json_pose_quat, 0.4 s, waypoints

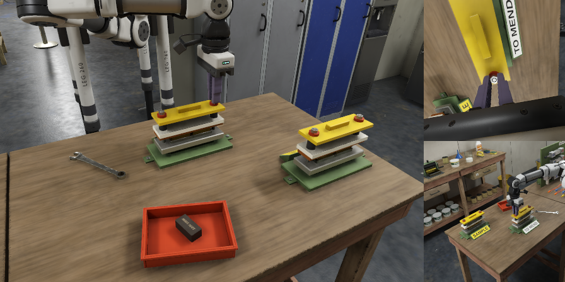R 620 102 999, 1 -1 -100, -100 5 -1, 13. Base. Camera 1266 -254 1343, -74 40 -55, 47 88 1
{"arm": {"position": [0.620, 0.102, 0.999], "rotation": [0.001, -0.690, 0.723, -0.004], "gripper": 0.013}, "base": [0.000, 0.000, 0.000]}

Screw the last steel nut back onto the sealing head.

{"arm": {"rotation": [0.001, -0.691, 0.723, -0.004], "gripper": 0.025}}
